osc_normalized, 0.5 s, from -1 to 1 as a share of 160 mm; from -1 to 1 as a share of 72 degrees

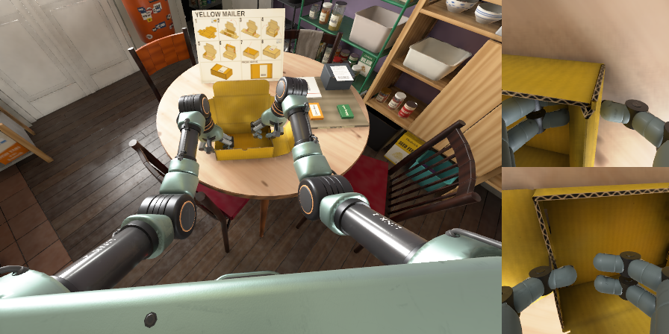R 638 -91 809, 12 29 -95, -2 96 29, 15, tips 0 -17 130, 12 15 130, -12 15 130. L 606 78 771, 5 -19 -98, 1 98 -19, 25, tips 0 21 127, 12 -21 129, -12 -21 130. Base. Camera 119 -5 1395, 54 -4 -84, -8 -100 0

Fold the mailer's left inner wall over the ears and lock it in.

[0.000, 0.000, 0.000, 0.000, 0.000, 0.000, 0.64, 0.000, 0.000, 0.000, 0.000, 0.000, 0.000, 0.000, 0.000, 0.000, 0.000, 0.005, 0.002, -0.001, -0.021, 0.000, 0.88, 0.000, -0.023, -0.008, 0.000, 0.029, -0.015, 0.000, 0.030, -0.017, 0.000, 0.000, 0.000]
